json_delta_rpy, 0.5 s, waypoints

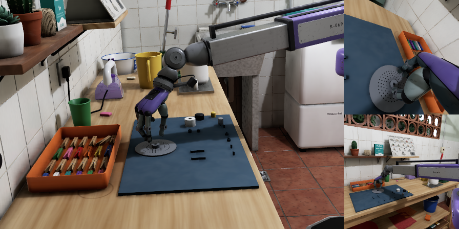R 829 -171 53, -1 0 -100, 97 22 -1, 37, tips 15 21 122, 24 74 123, 6 73 123, -8 32 78, -18 32 70. Base. Camera 1371 894 513, -47 -82 -32, -86 51 -6

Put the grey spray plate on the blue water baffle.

{"arm": {"position": {"x": -1.0, "y": -1.7, "z": 0.0}, "thumb": {"thumb_x": 0.1, "thumb_y": 0.0, "thumb_z": 0.0}, "index": {"index_x": 0.0, "index_y": 0.2, "index_z": 0.0}, "middle": {"middle_x": -0.4, "middle_y": 0.1, "middle_z": 0.1}, "ring": {"ring_x": 0.1, "ring_y": -0.2, "ring_z": 0.1}, "little": {"little_x": 0.4, "little_y": 0.6, "little_z": 0.1}}, "base": {"forward": -0.1, "left": -0.1, "turn_left": 0.0}}
